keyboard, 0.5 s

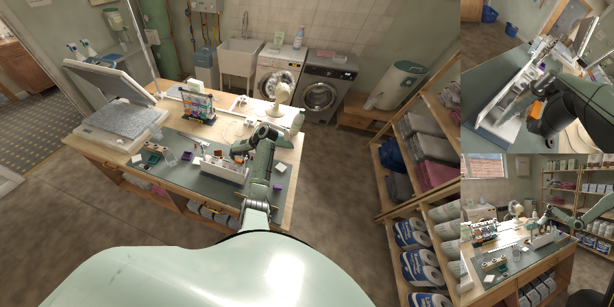R 48 735 550, 0 100 0, -93 0 38, 23, tips 20 27 148, 20 83 150, 8 54 76, -14 52 67. Base. Camera 842, 0 78 63, 100 0 0

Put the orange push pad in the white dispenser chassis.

> f2 s8 k1 x15
